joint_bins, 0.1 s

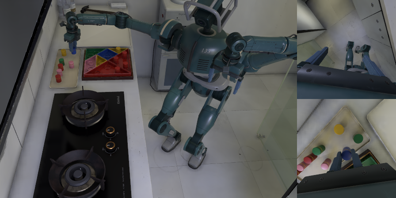R joints 77 83 -64 55 -102 96 -136, 362 -714 72, 3 -9 -100, -96 -29 0, 29. L joints -9 134 41 109 -40 96 -138, 329 256 294, 0 0 -100, 0 -100 0, 110. Torso joints 261. Base. Camera 1269 536 1021, -61 -43 -67, -62 78 6

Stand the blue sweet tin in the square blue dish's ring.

123 143 127 154 138 128 141 60 128 128 128 128 128 128 128 255 128 128 128 128
